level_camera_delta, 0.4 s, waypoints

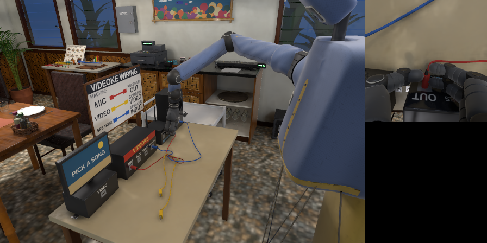R -83 703 1369, -8 100 3, -35 0 -94, 9, tips 0 -16 157, 15 15 160, -15 16 160. Base. Camera 747, -1 42 91, 100 3 0

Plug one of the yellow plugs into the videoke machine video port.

R499500500500500500517t500491503i500508500m500507501 B500500500
